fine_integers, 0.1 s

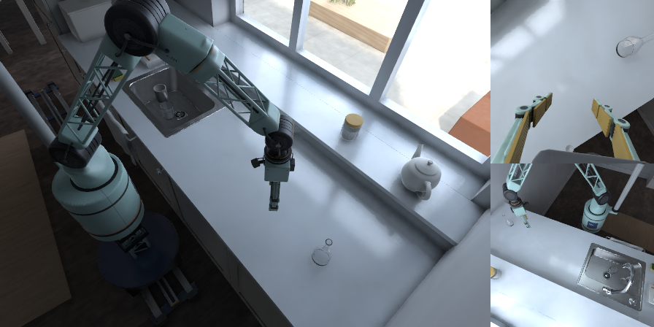R 445 -647 1051, 0 -3 -100, -78 -63 2, 107. Base. Camera -88 -986 2045, 45 42 -79, 68 -74 0
44536,-64702,105143,28146,-13437,189,10729,0,0,0

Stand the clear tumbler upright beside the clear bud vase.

45677,-57530,104343,28585,-13040,43,10728,1,-8,0
